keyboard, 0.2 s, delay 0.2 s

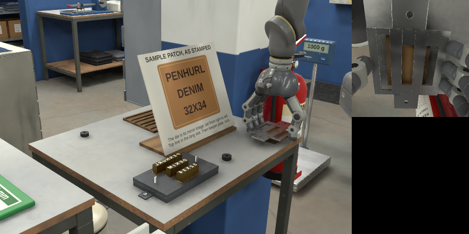R 282 415 1024, -1 100 1, -73 -2 68, 95, tips 0 -64 176, 30 54 178, 0 54 178, -30 54 178. Base. Camera 446, 0 35 94, 100 -1 0

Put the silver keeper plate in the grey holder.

> r7 x15
